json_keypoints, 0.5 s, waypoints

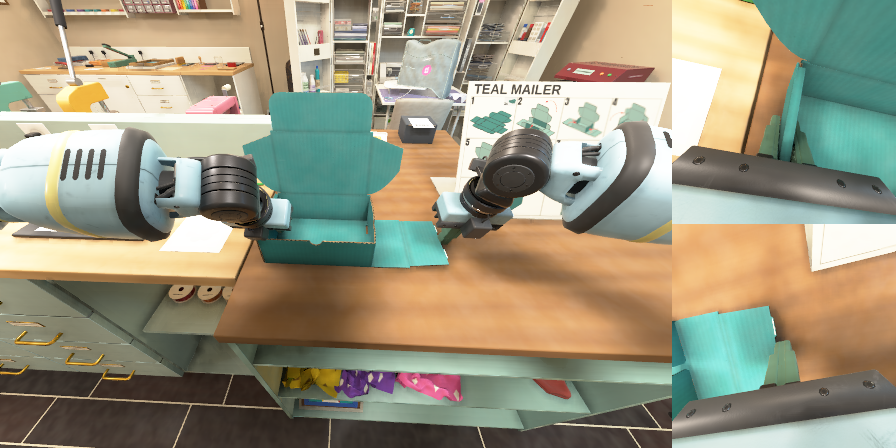R 561 -233 878, 27 6 -96, -1 -100 -7, 0. L 589 136 885, 56 -1 -83, -5 -100 -2, 13. Base. Head 0 42. Camera 225 -1 1220, 74 0 -67, 0 -100 0
{"right": {"points": [529.3, -240.2, 993.1, 561.3, -222.8, 878.3, 561.2, -242.7, 877.0]}, "left": {"points": [521.8, 137.6, 984.2, 587.8, 119.5, 884.3, 589.5, 152.8, 884.9]}, "base": [0.0, 0.0, 0.000], "head": [0.000, 0.734]}

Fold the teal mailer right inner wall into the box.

{"right": {"points": [516.6, -298.1, 981.6, 560.6, -218.2, 902.9, 559.8, -233.4, 889.6]}, "left": {"points": [523.3, 138.9, 971.7, 591.1, 121.6, 872.8, 592.6, 154.9, 873.6]}, "base": [0.0, -0.1, 0.000], "head": [0.002, 0.734]}
